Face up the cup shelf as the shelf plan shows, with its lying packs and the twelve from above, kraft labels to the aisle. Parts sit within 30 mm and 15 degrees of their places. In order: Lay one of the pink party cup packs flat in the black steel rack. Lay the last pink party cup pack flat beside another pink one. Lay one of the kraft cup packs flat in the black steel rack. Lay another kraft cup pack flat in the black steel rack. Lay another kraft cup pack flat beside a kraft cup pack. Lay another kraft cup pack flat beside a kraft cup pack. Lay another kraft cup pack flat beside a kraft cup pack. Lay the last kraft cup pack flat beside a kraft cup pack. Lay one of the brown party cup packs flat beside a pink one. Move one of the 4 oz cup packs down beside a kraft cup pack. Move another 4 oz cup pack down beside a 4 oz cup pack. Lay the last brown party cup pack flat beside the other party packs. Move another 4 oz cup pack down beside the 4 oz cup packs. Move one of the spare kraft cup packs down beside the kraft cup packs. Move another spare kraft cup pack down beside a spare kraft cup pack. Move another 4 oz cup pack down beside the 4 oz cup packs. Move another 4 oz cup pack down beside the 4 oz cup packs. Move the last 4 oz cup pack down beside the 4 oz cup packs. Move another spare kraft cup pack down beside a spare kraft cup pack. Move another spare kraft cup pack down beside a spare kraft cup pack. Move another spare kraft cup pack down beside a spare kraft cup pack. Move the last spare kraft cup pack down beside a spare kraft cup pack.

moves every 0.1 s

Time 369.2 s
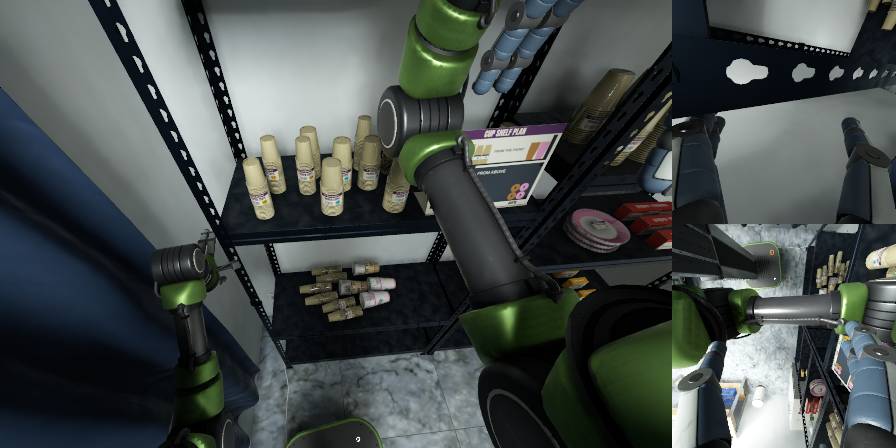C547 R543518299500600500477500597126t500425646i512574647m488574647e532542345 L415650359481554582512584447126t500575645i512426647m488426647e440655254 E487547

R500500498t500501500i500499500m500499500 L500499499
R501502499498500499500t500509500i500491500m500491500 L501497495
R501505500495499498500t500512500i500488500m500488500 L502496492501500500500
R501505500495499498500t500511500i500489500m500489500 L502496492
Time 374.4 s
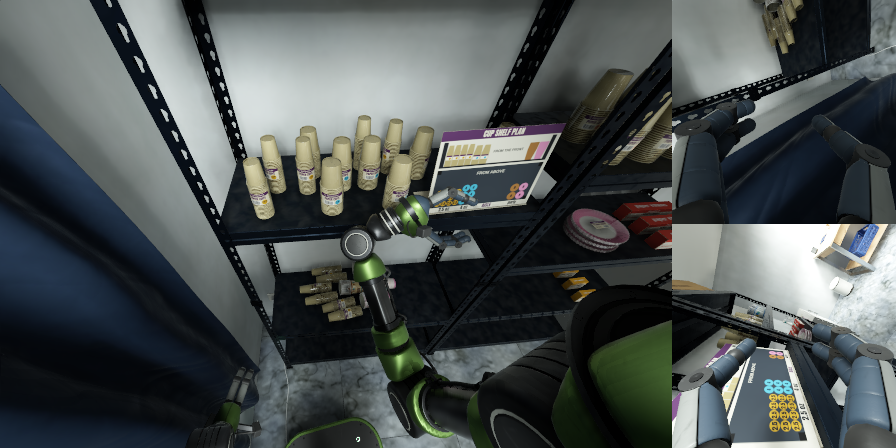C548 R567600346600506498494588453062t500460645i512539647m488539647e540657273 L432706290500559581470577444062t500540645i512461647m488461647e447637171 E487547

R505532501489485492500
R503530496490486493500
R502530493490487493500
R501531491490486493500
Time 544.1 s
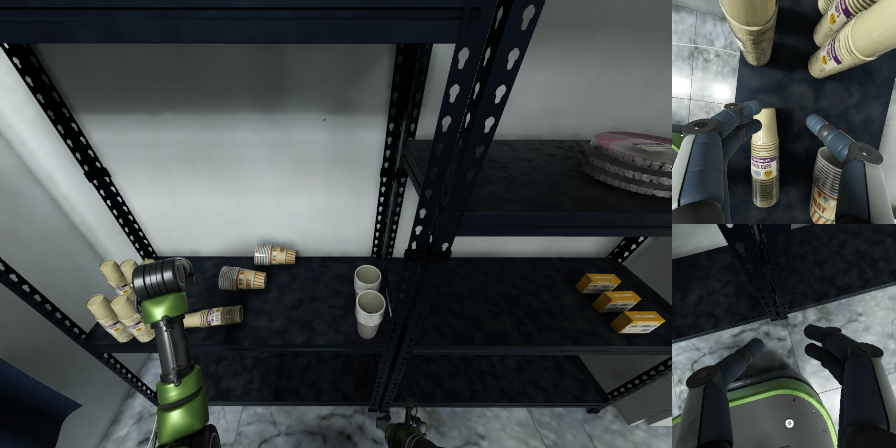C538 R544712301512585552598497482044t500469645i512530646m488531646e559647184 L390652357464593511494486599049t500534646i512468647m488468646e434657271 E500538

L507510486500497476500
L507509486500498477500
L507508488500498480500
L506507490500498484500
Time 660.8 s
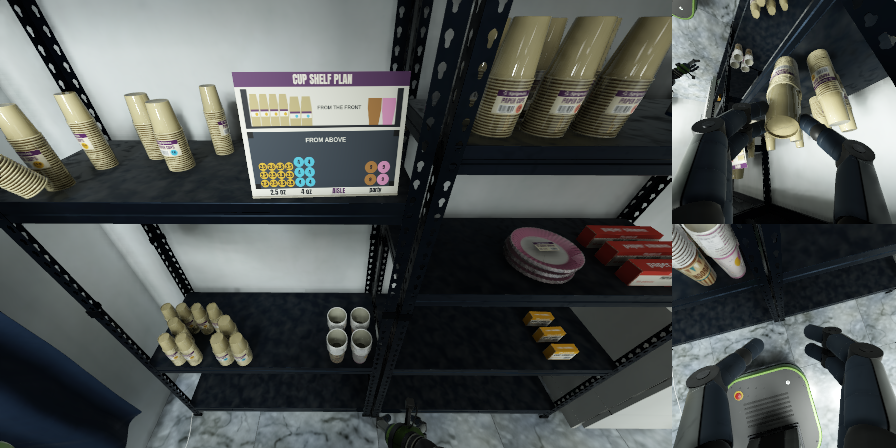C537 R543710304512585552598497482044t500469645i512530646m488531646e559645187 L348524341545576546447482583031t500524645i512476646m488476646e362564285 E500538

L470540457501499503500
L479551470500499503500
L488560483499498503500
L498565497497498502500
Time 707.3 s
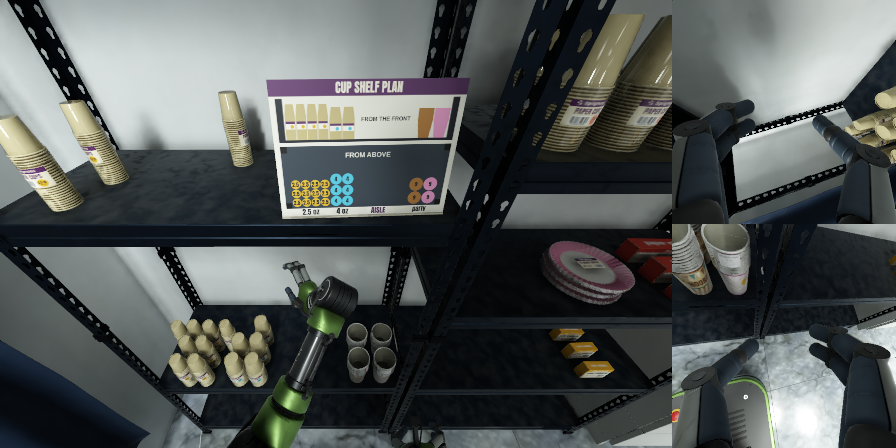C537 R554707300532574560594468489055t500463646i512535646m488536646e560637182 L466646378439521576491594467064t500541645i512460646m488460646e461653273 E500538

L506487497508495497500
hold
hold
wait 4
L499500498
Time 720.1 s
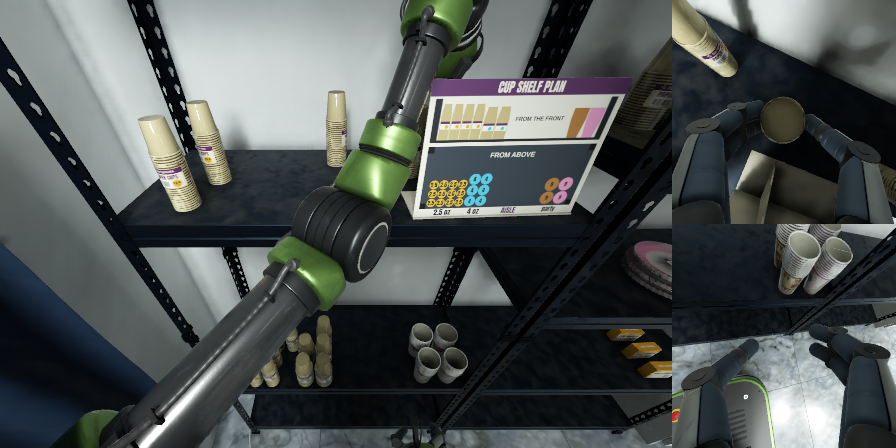C538 R554709298531574560594468490055t500463646i512535646m488536646e561639180 L541534389482587547594500535041t500529645i512471646m488470646e502552314 E500538

L495479495502498500500
L487470487505493502500
L479467478508489503500
L471470470511485505500
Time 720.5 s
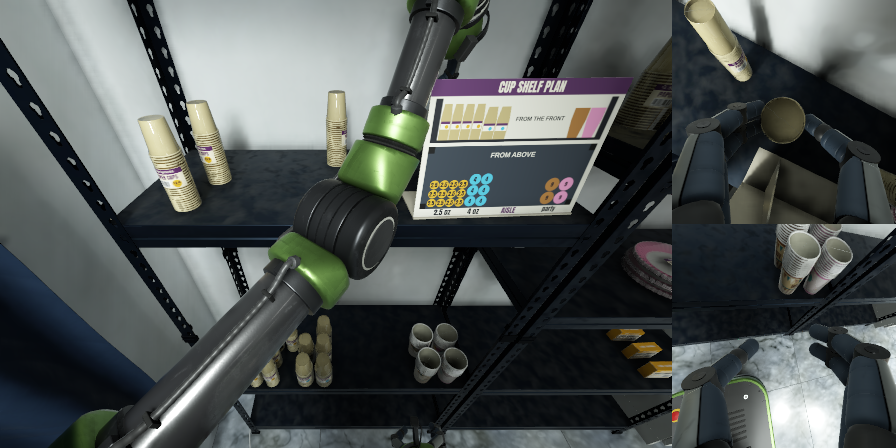C538 R554709298531574560594468490055t500463646i512535646m488536646e561639180 L538526386478584549591500541041t500529645i512471646m488470646e503549312 E500538

L468475466512482505500
L465482463513481506500
L465486461513480506500
L465490459513480506500
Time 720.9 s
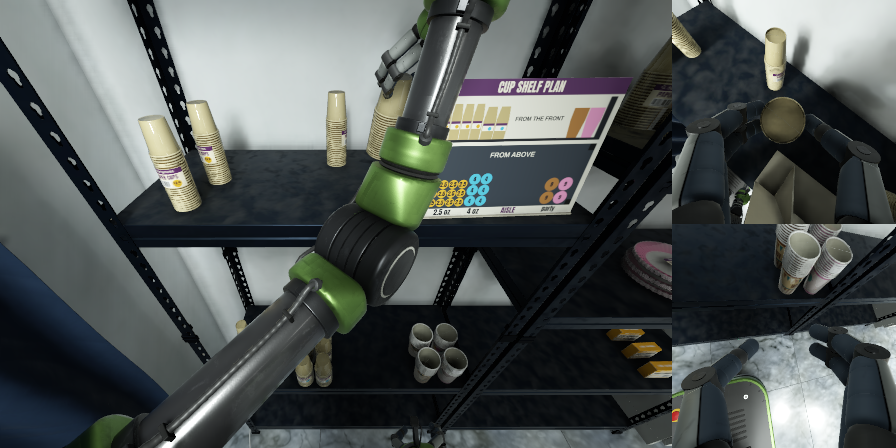C538 R554709298531574560594468490055t500463646i512535646m488536646e561639180 L526518374460573555579497561041t500529645i512471646m488470646e509556308 E500538

L465492457513480506500
L465496453512480507500
L466501449512479507500
L469508444510479508500
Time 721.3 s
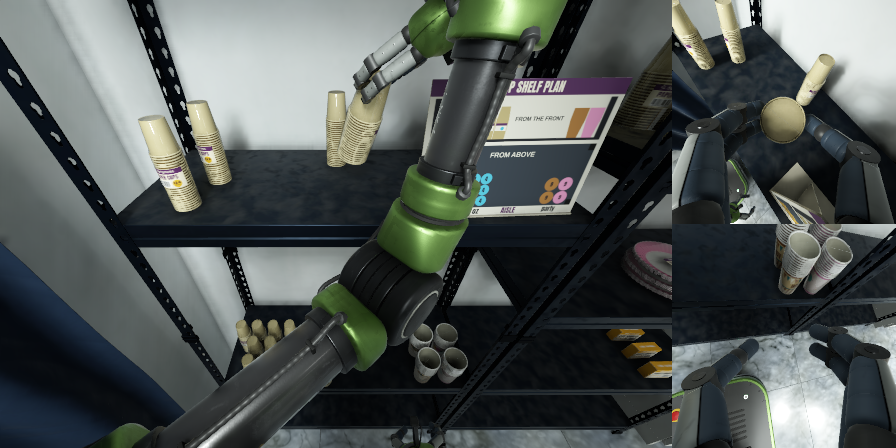C538 R554709298531574560594468490055t500463646i512535646m488536646e561639180 L514517358443562554564492577041t500529645i512471646m488470646e516565301 E500538

L472515441508480509500
L476521438505481510500
L478525438503482510500
L479529439501483509500
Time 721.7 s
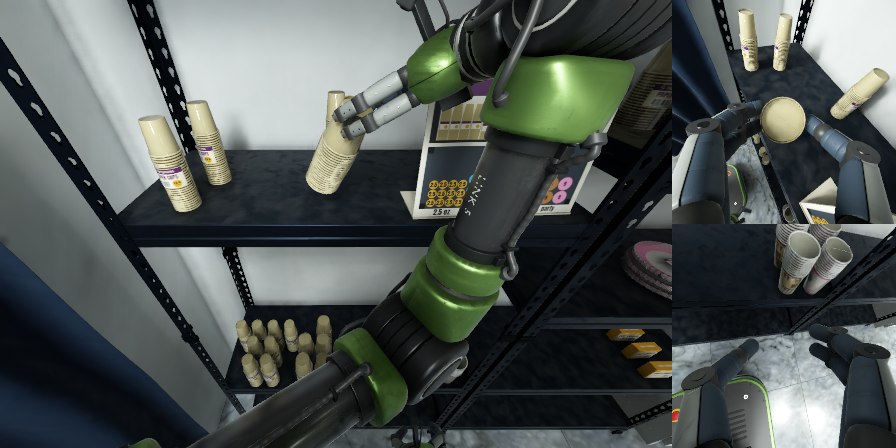C538 R554709298531574560594468490055t500463646i512535646m488536646e561639180 L506524338427552544547492588041t500529645i512471646m488470646e523579291 E500538

L480532441500484509500
L480540447499485508500
L480547455499486508500
L480556469499489507500
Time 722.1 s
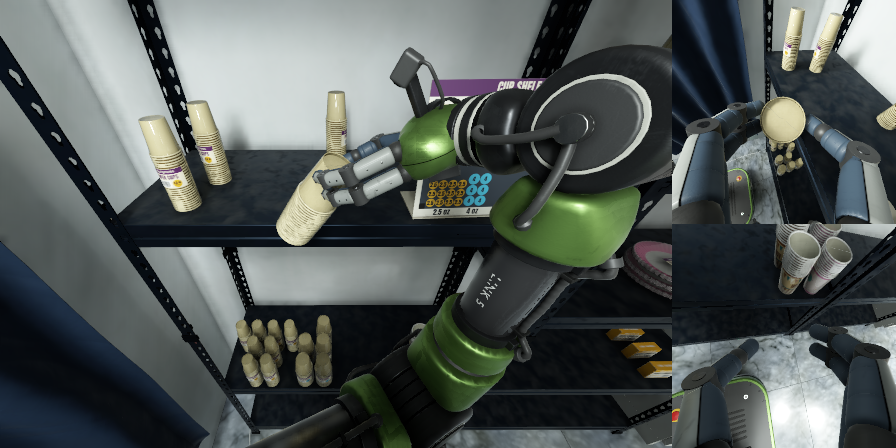C538 R554709298531574560594468490055t500463646i512535646m488536646e561639180 L500537321416545531533496594041t500529645i512471646m488470646e525594281 E500538

L481562482498492505500
L482566493498496503500
L484567500498500501500
L485567504498504500500
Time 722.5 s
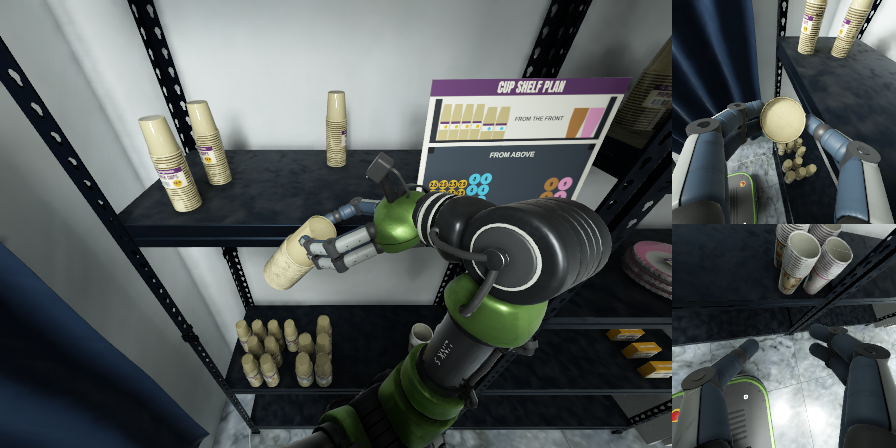C538 R554709298531574560594468490055t500463646i512535646m488536646e561639180 L494559319414543527530499595041t500529645i512471646m488470646e517616276 E500538

L487567506498508498500
L488567507497512497500
L491565508496515496500
L494558511494518495500
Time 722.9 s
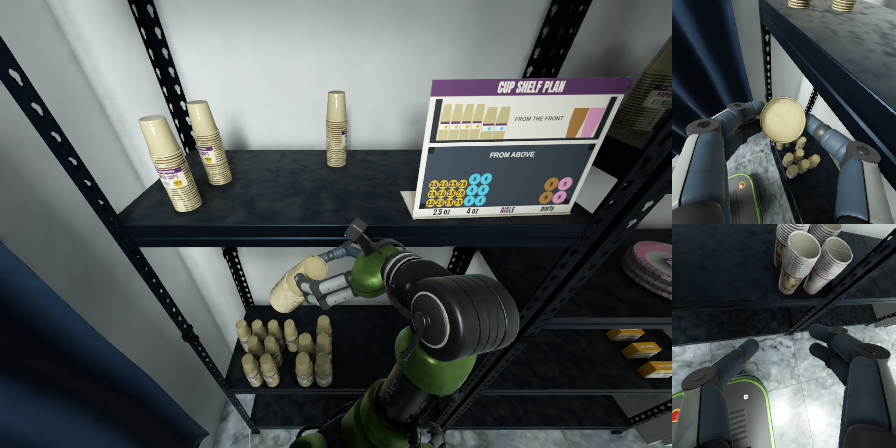C538 R554709298531574560594468490055t500463646i512535646m488536646e561639180 L491582322420546537543501590041t500529645i512471646m488470646e503635272 E500538

L497549515494519495500
L499540519493519495500
L501534521493519495500
L502530521492519495500
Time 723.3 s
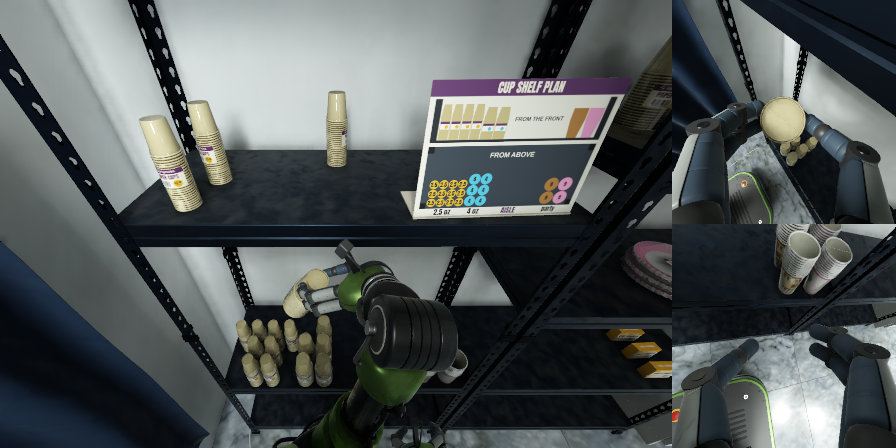C538 R554709298531574560594468490055t500463646i512535646m488536646e561639180 L491595328430553549560505580041t500529645i512471646m488470646e492644270 E500538

L503529519492520495500
L503529515492520496500
L502530511492520497500
L501532508491519498500
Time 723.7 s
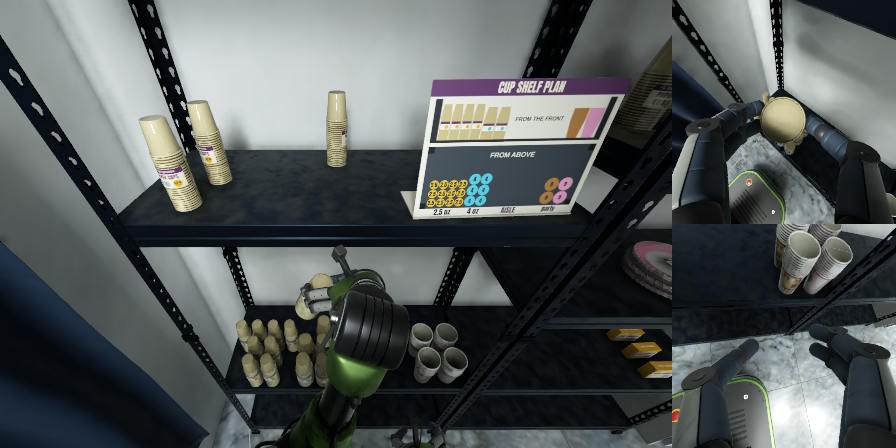C538 R554709298531574560594468490055t500463646i512535646m488536646e561639180 L493606335447561558578509561041t500529645i512471646m488470646e483649270 E500538

L499532507491518499500
L497531507491516500500
L495529509492514500500
L493529512492513500500
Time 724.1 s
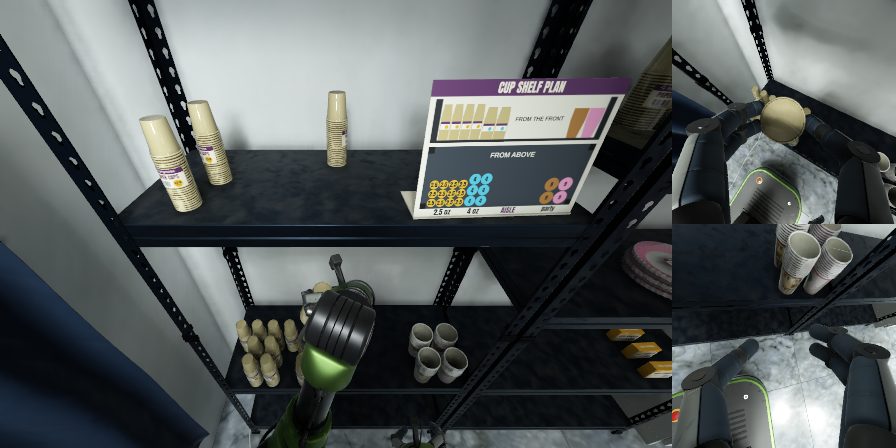C538 R554709298531574560594468490055t500463646i512535646m488536646e562639180 L493617338458568560588515545041t500529645i512471646m488470646e474653268 E500538

L492530516492513500500
L490534524492515501500
L488540532491517502500
L486546537492519502500
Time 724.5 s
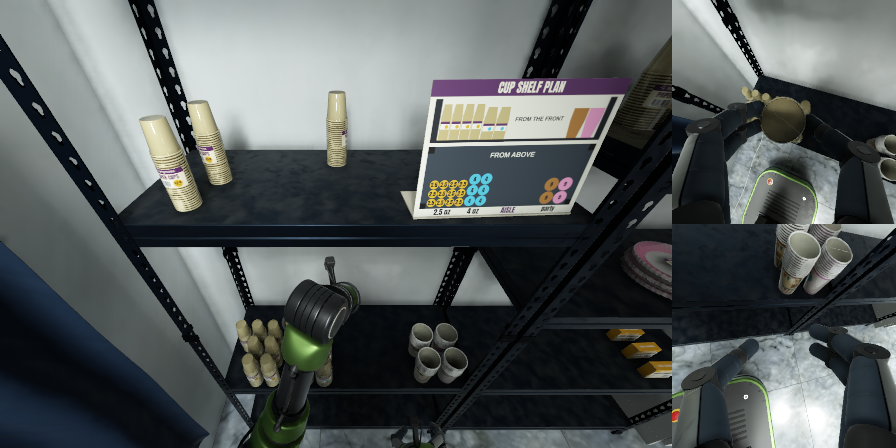C538 R554709298531574560594468490055t500463646i512535646m488536646e562639180 L490630346467573560594520527041t500529645i512471646m488470646e465656268 E500538

L485550539492520501500
L484553539493521500500
L484553539494521500500
L484553540495521500500
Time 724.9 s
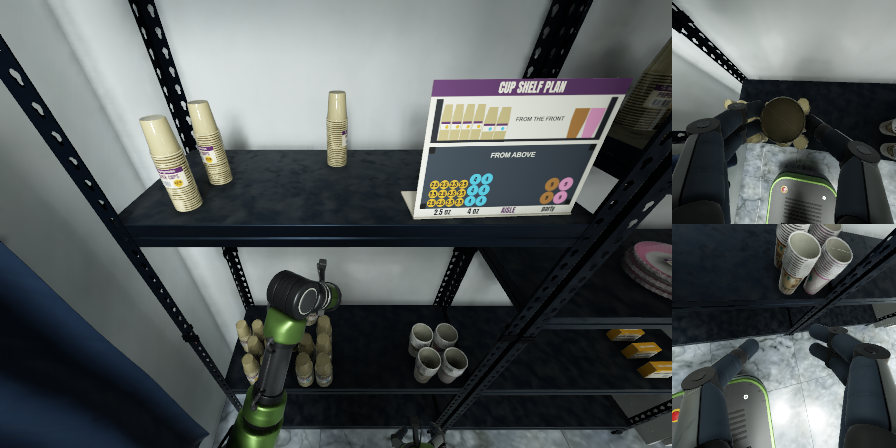C538 R554709298531574560594468490055t500463646i512535646m488536646e562639180 L485648360481578560597522502041t500529645i512471646m488470646e456658266 E500538

L484552541495521499500
L483552542495521499500
L482551542495521499500
L482551541495521499500
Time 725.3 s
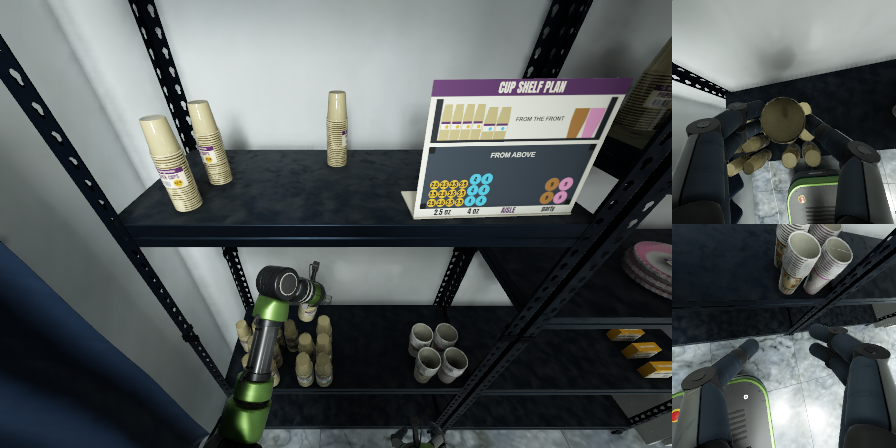C538 R554709298531574560594468490055t500463646i512535646m488536646e562639180 L480666374496582557595521477041t500529645i512471646m488470646e451657270 E500538

L482552539495521498500
L481553537495522497500
L481554534495523497500
L482554528495523496500
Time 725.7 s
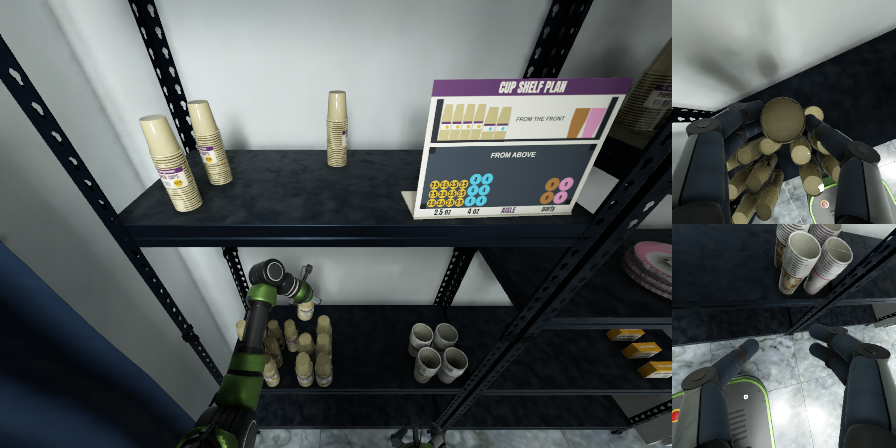C538 R554709298531574560594468490055t500463646i512535646m488536646e562639180 L474684387513585551586516452041t500529645i512471646m488470646e448653281 E500538

L485554522494522495500
L488552514493522495500
L492549506493520495500
L496541499494517495500
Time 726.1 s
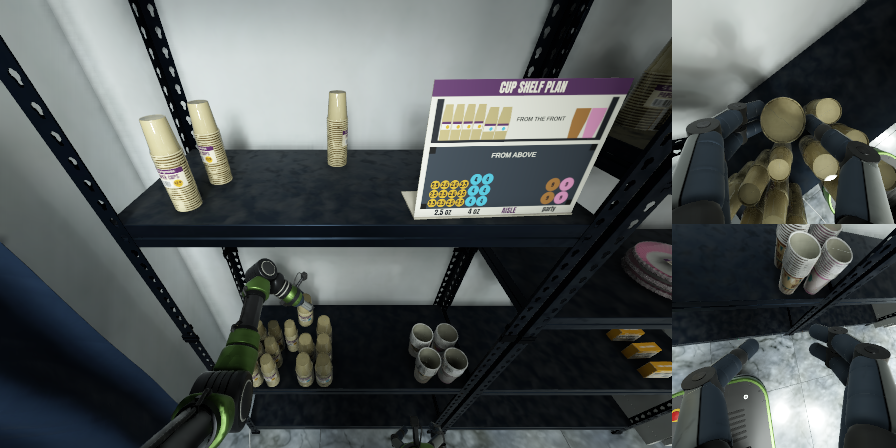C538 R554709298531574560594468490055t500463646i512535646m488536646e562639180 L470700392528587541574508433041t500529645i512471646m488470646e444644295 E500538

L500532493494514496500
L501519493496509497500
L501509495
L501503497
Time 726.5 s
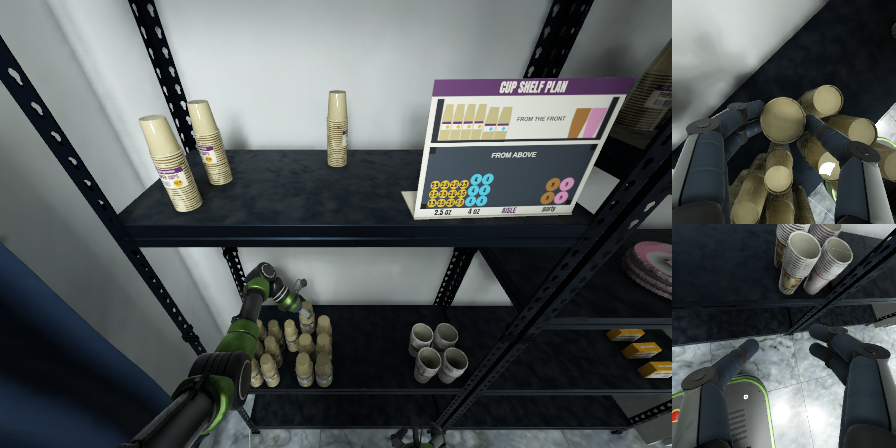C538 R554709298531574560594468490055t500463646i512535646m488536646e562639180 L471709390536588532565501424041t500529645i512471646m488470646e443639302 E500538

hold
hold
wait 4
L501499500
hold
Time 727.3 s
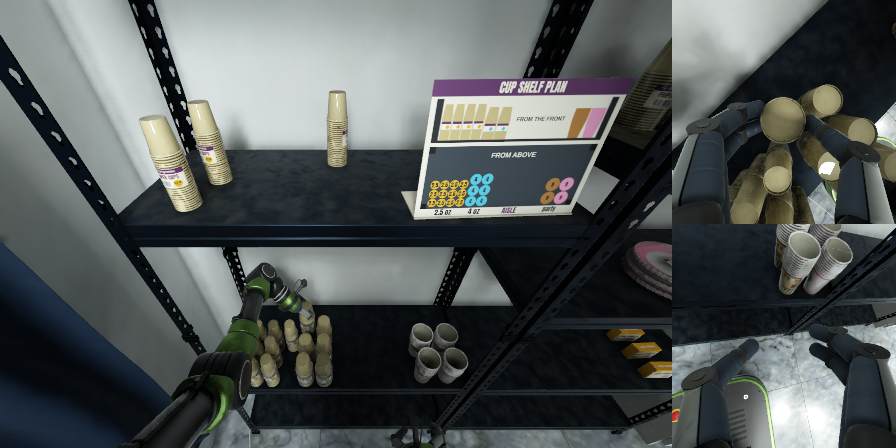C538 R554709298531574560594468490055t500463646i512535646m488536646e562639180 L471709390536588532565501424041t500529645i512471646m488470646e443639302 E500538

hold
hold
L500505495500501500500
L500512491501502500500
L500517486
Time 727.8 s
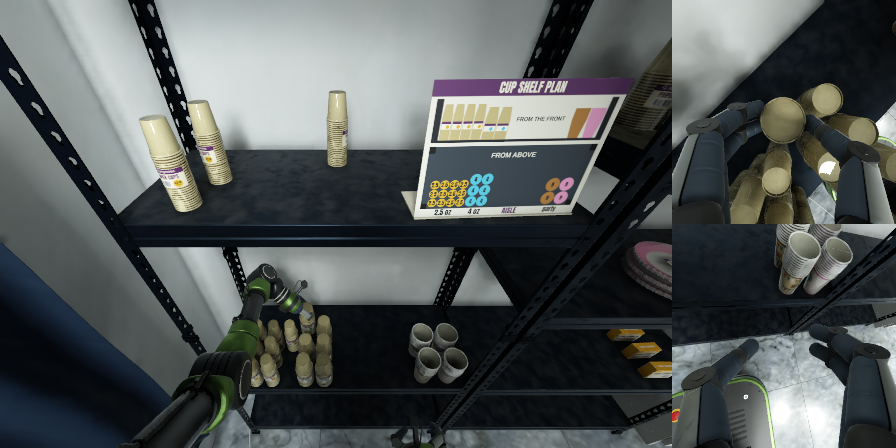C538 R554709298531574560594468490055t500463646i512535646m488536646e562639180 L471711389536588532564501423041t500529645i512471646m488470646e443639302 E500538

L500517483501502500500
L501517483
L501516485
L501515489
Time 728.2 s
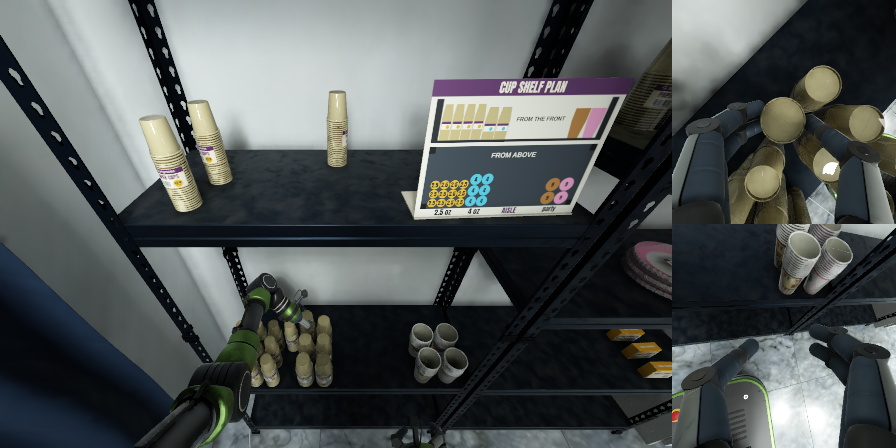C538 R554709298531574560594468490055t500463646i512535646m488536646e562639180 L471717384537587532563501422041t500529645i512471646m488470646e443642297 E500538

L500514493
L500512496
L500509498t500490498i500510498m500509499
L500505499t500496499i500503499m500503499
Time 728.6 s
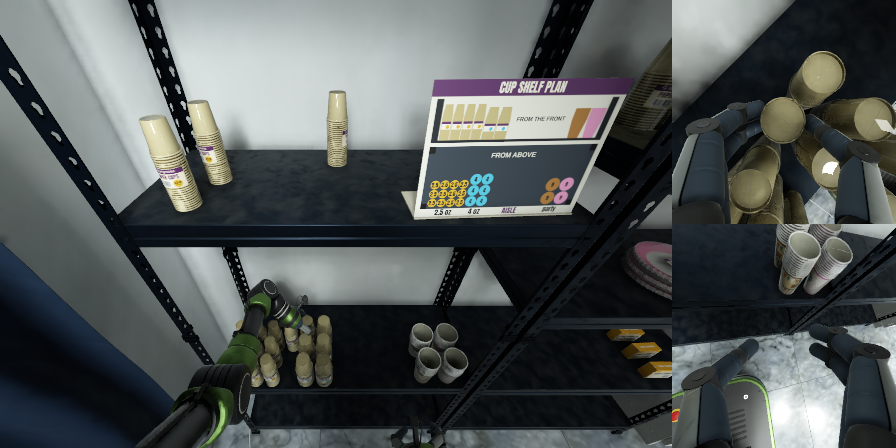C538 R554709298531574560594468490055t500463646i512535646m488536646e562639180 L472721382537587532563501422041t500529645i512471646m488470646e443643297 E500538

Lt500501500i500499500m500499500
Lt500502500i500498500m500498500
Lt500503500i500497500m500497500
Lt500504500i500496500m500496500
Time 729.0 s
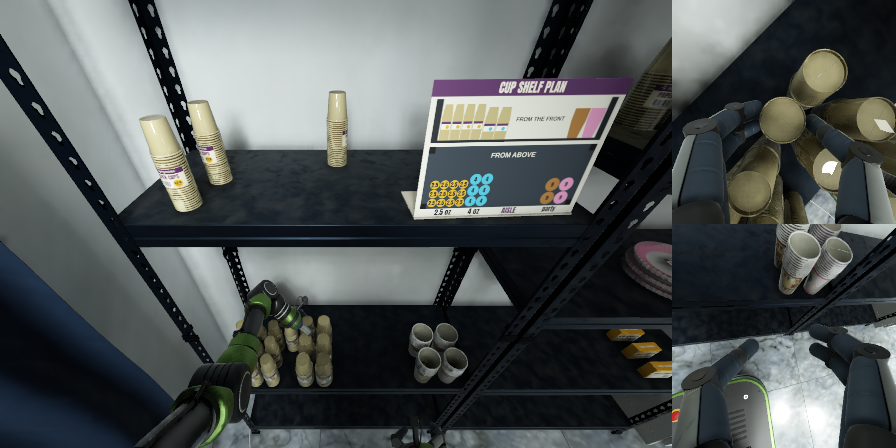C538 R554709298531574560594468490055t500463646i512535646m488536646e562639180 L471722382537587532563501422046t500531645i512469646m488468646e443642298 E500538

hold
Lt500503500m500499500
hold
Lt500501500
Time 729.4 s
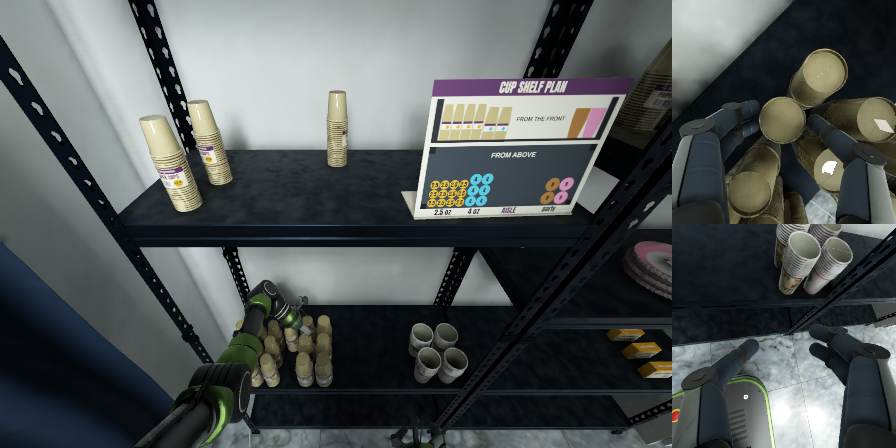C538 R554709298531574560594468490055t500463646i512535646m488536646e562639180 L472722382537587532563501422052t500535645i512466646m488465646e443642298 E500538

hold
hold
L498490498
L496480496
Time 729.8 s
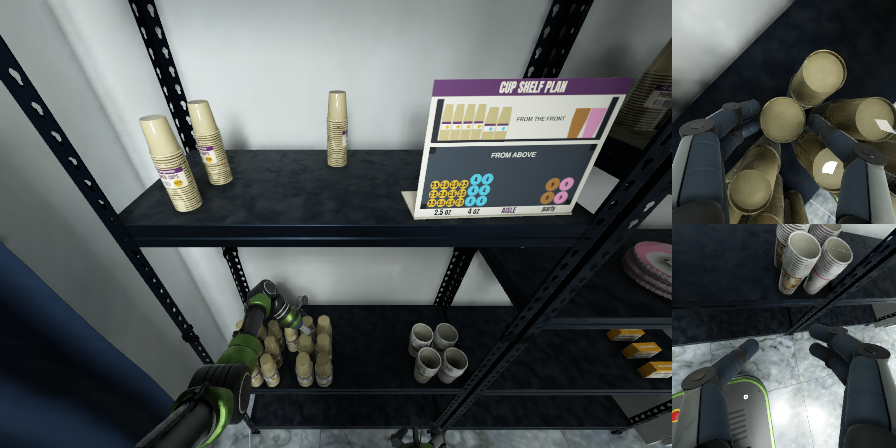C538 R554709298531574560594468490055t500463646i512535646m488536646e562639180 L471721382537587532563501422052t500535645i512466646m488465646e443643297 E500538

L495469494i500499500
L498461491500499499500t500502500i500498500m500499500
L507451487501497499500
L517445482501495499500
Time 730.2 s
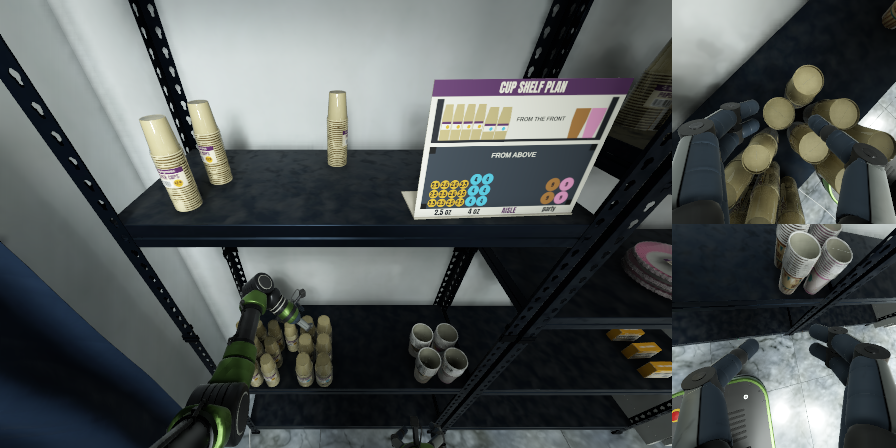C538 R554709298531574560594468490055t500463646i512535646m488536646e562639180 L471707379537587533565502424054t500536645i512464646m488465646e443647290 E500538

L526443476502492500500
L531443472502491500500
L534444469502490499500
L535445469502489498500
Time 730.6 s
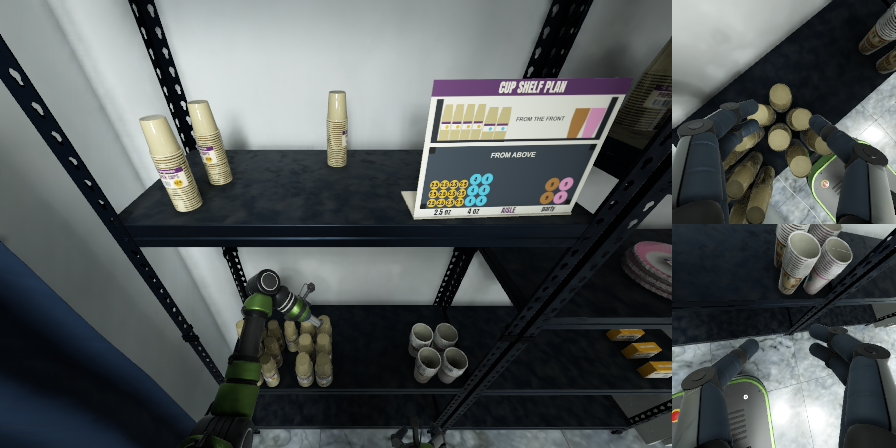C538 R554709298531574560594468490055t500463646i512535646m488536646e562639180 L480690372533586538571503430055t500536645i512464646m488465646e446654278 E500538

L536446468502489498500
L535447467502489498500
L535447466502490497500
L534446466502490497500
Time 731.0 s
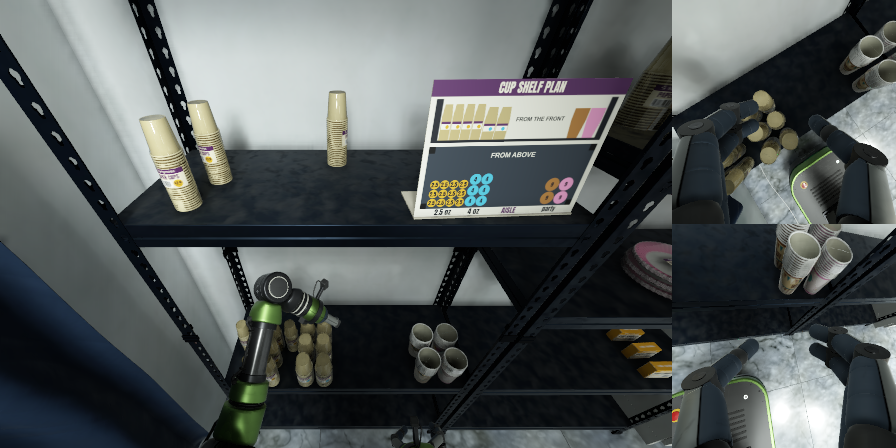C538 R554709298531574560594468490055t500463646i512535646m488536646e562639180 L493670360529585545581503441055t500536645i512464646m488465646e449657269 E500538

L533446465502490497500
L532446465502490497500
L532447465502490496500
L532446466501490496500
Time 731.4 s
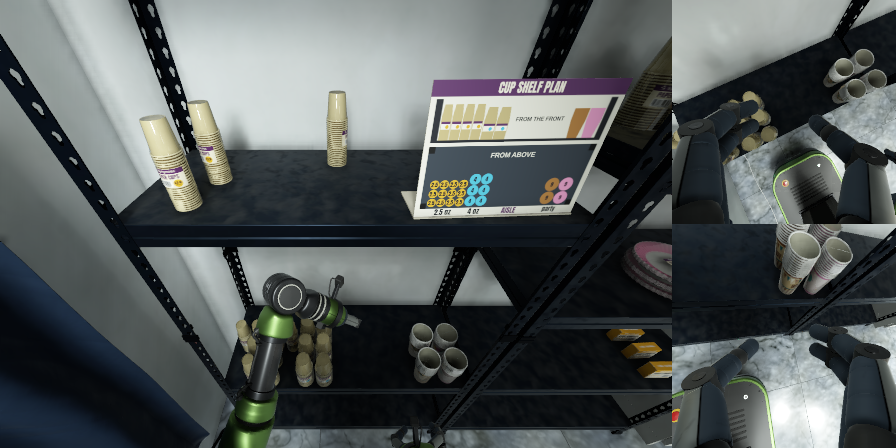C538 R554709298531574560594468490055t500463646i512535646m488536646e562639180 L503654351526583550587502450055t500536645i512464646m488465646e453658265 E500538

L531445466501490495500
L531445467501490495500
L531445467502490495500
L531445467502489494500
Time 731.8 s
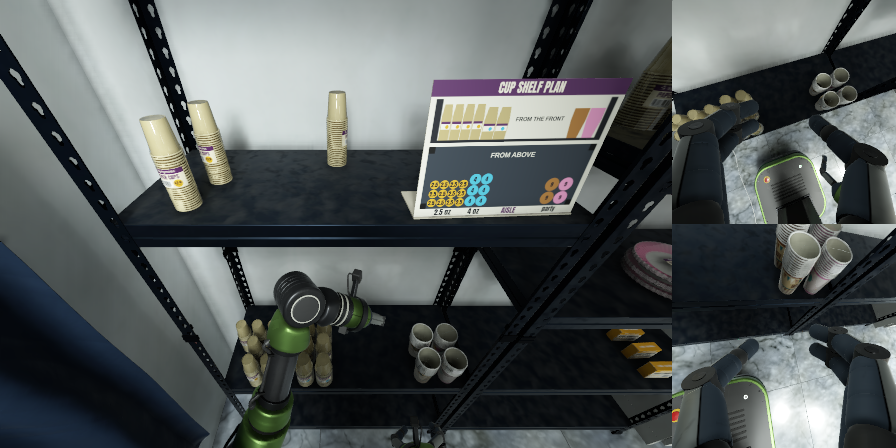C538 R554709298531574560594468490055t500463646i512535646m488536646e562639180 L515633338524580555593498462055t500537645i512464646m488465646e459657267 E500538

L531444469502489493500
L531443472502488492500
L531441479502488491500
L529438484502487490500
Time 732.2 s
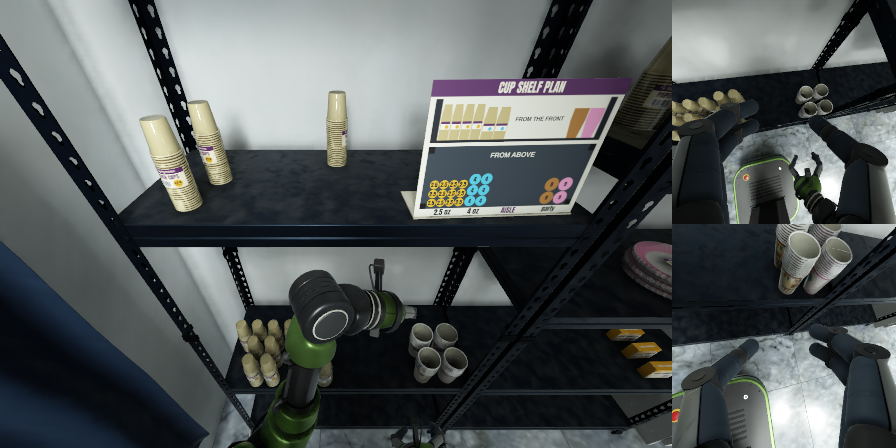C538 R554709298531574560594468490055t500463646i512535646m488536646e562639180 L526614330523577560596490475055t500537645i512464646m488465646e471652273 E500538

L526436489502486489500
L522434491502485487500
L516432492503485486500
L511431494504484485500
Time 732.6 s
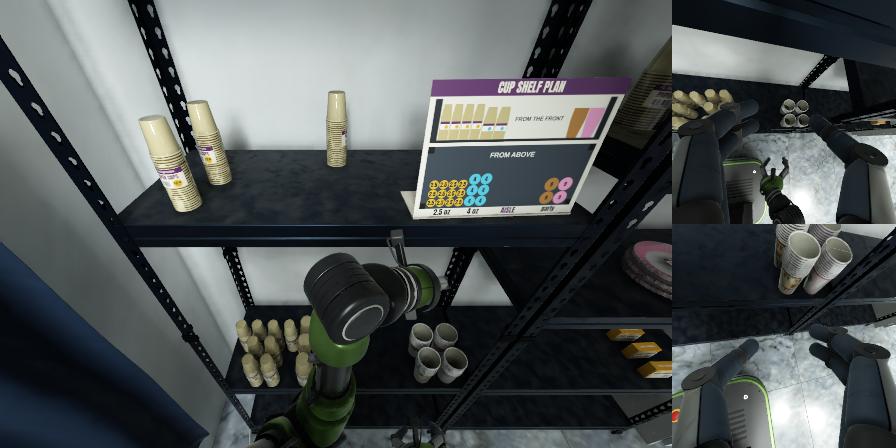C538 R554709298531574560594468490055t500463646i512535646m488536646e561639180 L533592327523572566597477492055t500537645i512464646m488465646e488642280 E500538

L504430497505484485500
L497431502505484485500
L489433509506484486500
L483436515506484488500
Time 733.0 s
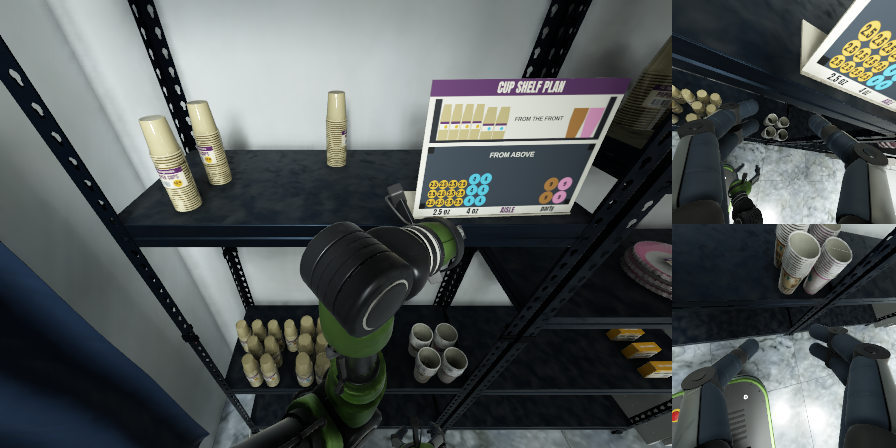C538 R554709298531574560594468490055t500463646i512535646m488536646e561639180 L532568329521564574592461508055t500537645i512464646m488465646e502627285 E500538

L476441523506483491500
L470446529506482493500
L467450535504481496500
L467453540502481498500
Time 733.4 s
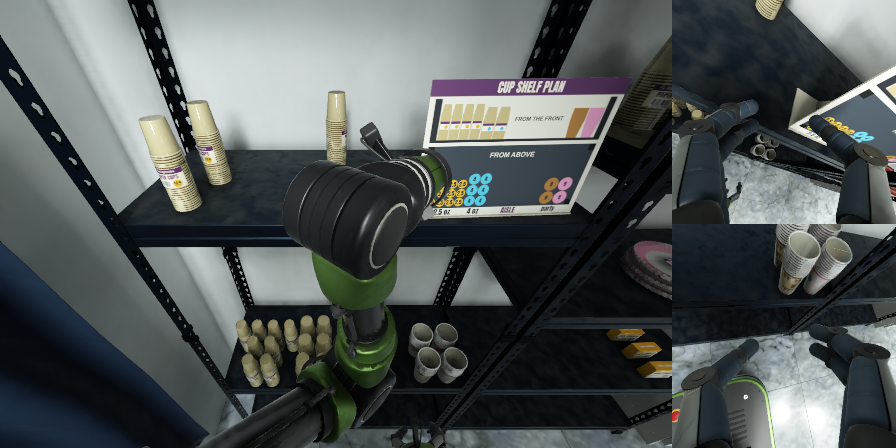C538 R554709298531574560594468490055t500463646i512535646m488536646e561639180 L523550340510559580585453524055t500537645i512464646m488465646e508613294 E500538

L471454544499482500500
L476455548496483502500
L484455551493484505500
L491454552490485507500
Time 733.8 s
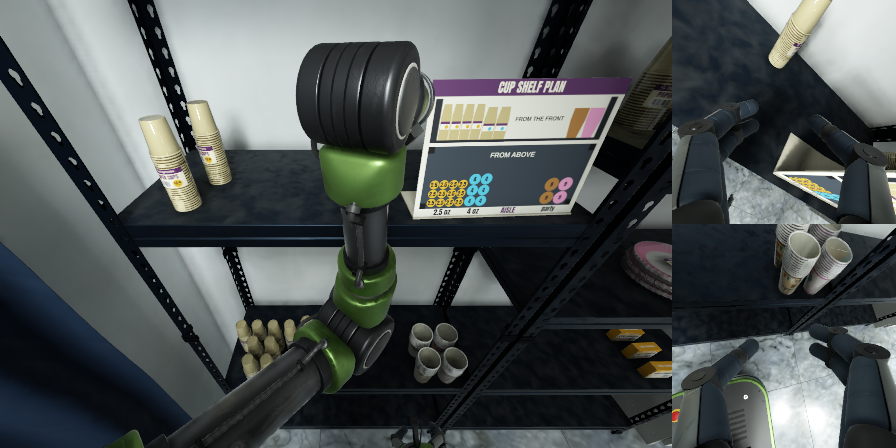C538 R554709298531574560594468490055t500463646i512535646m488536646e561639180 L515535356492564577580458543055t500537645i512464646m488465646e507596305 E500538

L498456553486487509500
L502459554483489510500
L500467557481492510500
L495475560481494509500
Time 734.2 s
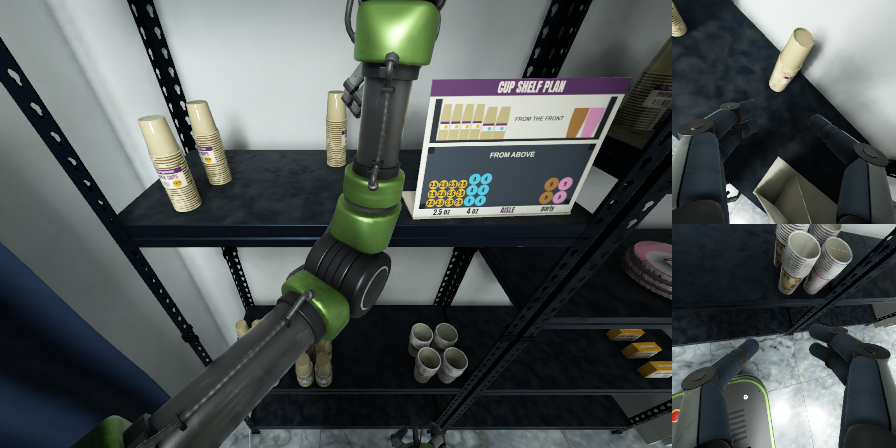C538 R554709298531574560594468490055t500463646i512535646m488536646e561639180 L515523375474576560577478560055t500537645i512464646m488465646e504571314 E500538

L486484562481496507500
L479491560482498506500
L476493550485500504500
L477494538488501502500
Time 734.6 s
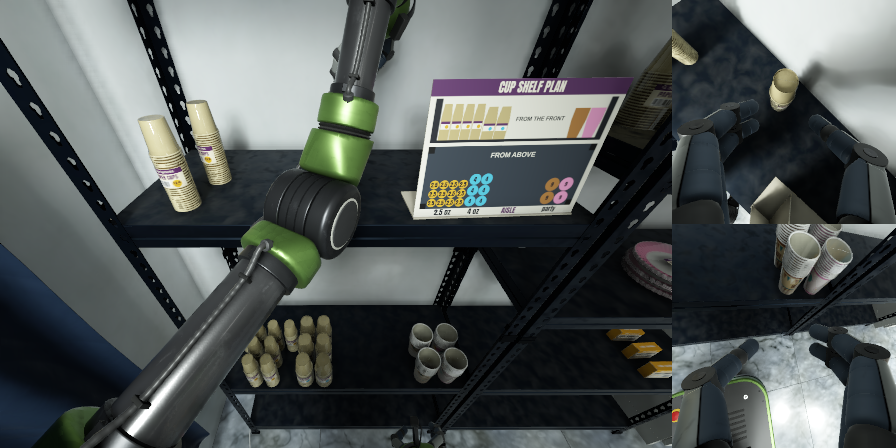C538 R554709298531574560594468490055t500463646i512535646m488536646e562639180 L508519394467584542575497566055t500537645i512464646m488465646e492548319 E500538

L484495522493501500500
L491497510
L497499503499501499500
L499500500
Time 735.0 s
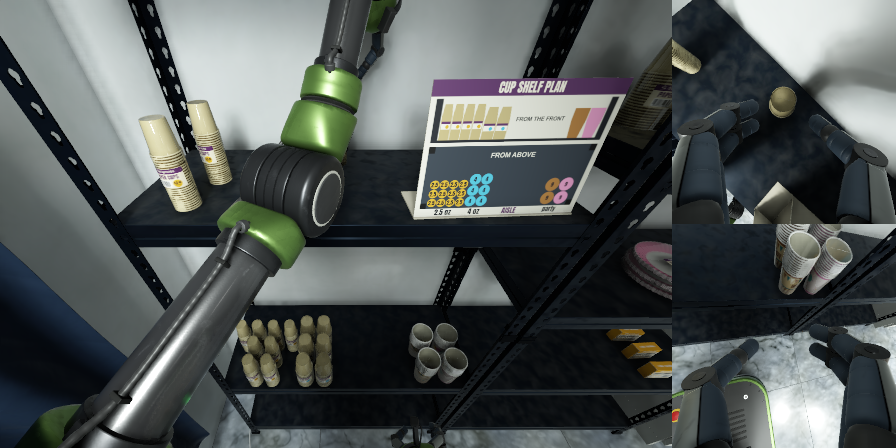C538 R554709298531574560594468490055t500463646i512535646m488536646e562639180 L505518398467586538576500565055t500537645i512464646m488465646e487540320 E500538

hold
L499500499500500500500
hold
hold
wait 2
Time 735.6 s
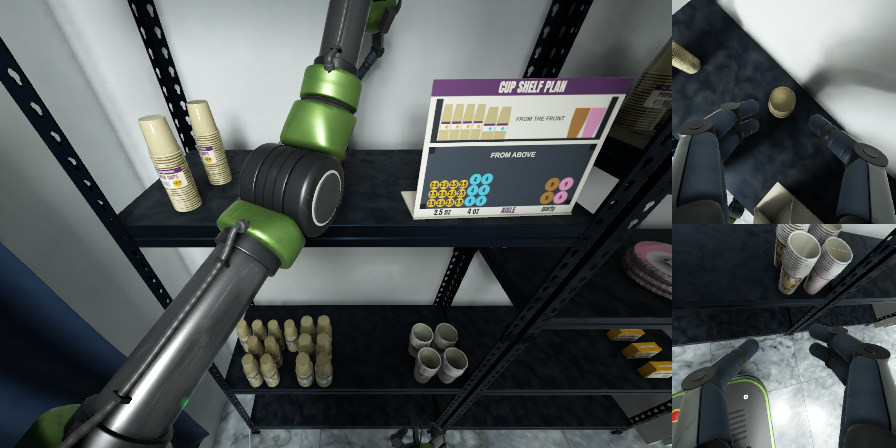C538 R554709298531574560594468490055t500463646i512535646m488536646e562639180 L505518398467586538576500565055t500537645i512464646m488465646e486540320 E500538

L498499498
hold
L497499498
hold
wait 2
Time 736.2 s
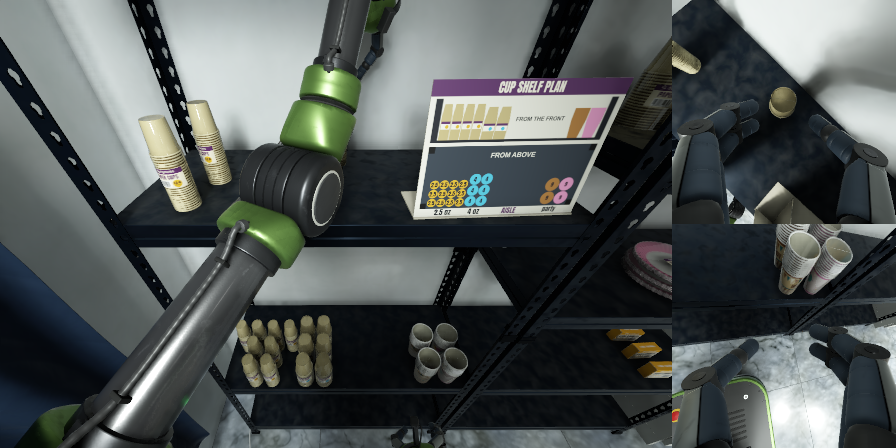C538 R554709298531574560594468490055t500463646i512535646m488536646e562639180 L505518398467586538576500565055t500537645i512464646m488465646e486540320 E500538

L496507501
L493515504
L490521507
L490521508
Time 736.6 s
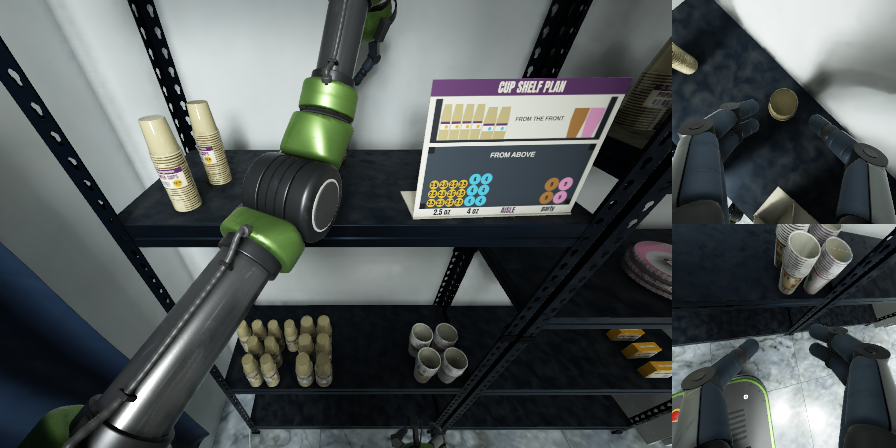C538 R554709298531574560594468490055t500463646i512535646m488536646e561639180 L504522400467586538576500565055t500537645i512464646m488465646e486544322 E500538

L490519508
L492516506t500496500i500504500m500504500
L494513504t500496500i500505500
L495511503t500496500m500504500
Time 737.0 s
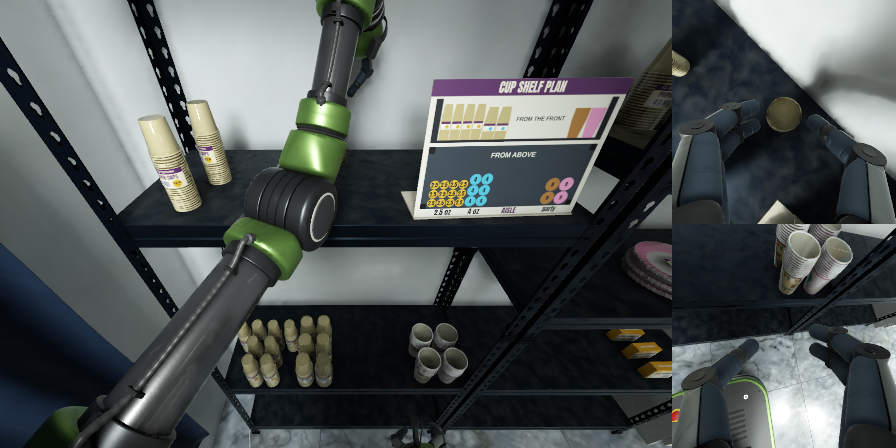C538 R554709298531574560594468490055t500463646i512535646m488536646e562639180 L501528402467586538576500565050t500534645i512466646m488467646e485550324 E500538

Li500502500m500502500
Lt500493499i500505499m500505499
Lt500498500i500502500m500502500
Lt500494499i500506499m500505499
